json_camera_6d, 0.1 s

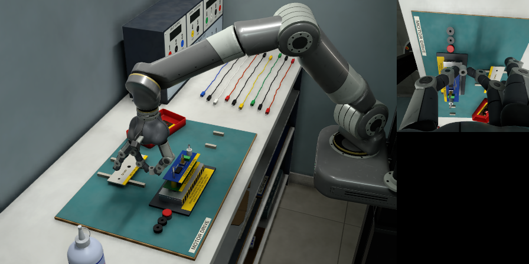R -135 102 1325, 0 83 55, -93 -19 30, 13, tips 0 -19 175, 30 100 174, 0 17 178, -30 106 171. Base. Camera 992, -1 -83 -55
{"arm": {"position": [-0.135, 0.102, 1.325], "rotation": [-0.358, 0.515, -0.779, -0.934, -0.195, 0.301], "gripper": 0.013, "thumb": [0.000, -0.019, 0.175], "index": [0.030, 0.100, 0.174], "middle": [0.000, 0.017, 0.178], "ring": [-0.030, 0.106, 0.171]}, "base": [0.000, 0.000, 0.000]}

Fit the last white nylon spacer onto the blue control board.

{"arm": {"position": [-0.105, 0.082, 1.338], "rotation": [-0.358, 0.519, -0.776, -0.934, -0.189, 0.305], "gripper": 0.001, "thumb": [0.000, -0.011, 0.173], "index": [0.030, 0.099, 0.175], "middle": [0.000, 0.005, 0.174], "ring": [-0.030, 0.108, 0.170]}, "base": [0.000, 0.000, 0.000]}
